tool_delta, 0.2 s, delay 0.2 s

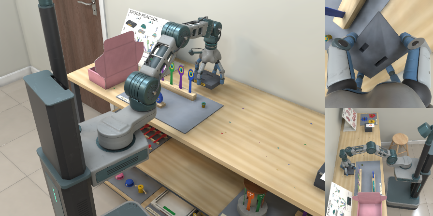R 234 890 1606, 0 100 0, 69 -1 72, 104, tips 0 -82 159, 81 0 158, 0 41 156, -82 0 158. Base. Camera 973, 0 56 83, 100 1 0

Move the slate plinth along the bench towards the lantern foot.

R406454489501500506486t500535502i441500496m500463483r560500496 B500500500
